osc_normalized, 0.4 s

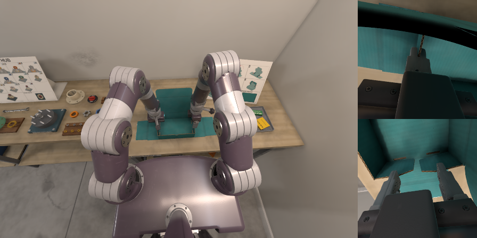R 414 -126 934, 1 0 -100, 100 2 1, 68. L 424 106 904, 5 0 -100, 0 -100 0, 3. Base. Camera 7 -4 1670, 50 -3 -86, -6 -100 0

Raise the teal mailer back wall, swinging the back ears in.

[0.003, 0.005, -0.003, 0.000, 0.000, 0.000, -0.35, 0.002, 0.003, 0.045, -0.002, 0.005, 0.003, 0.56, 0.000, 0.000, 0.000]
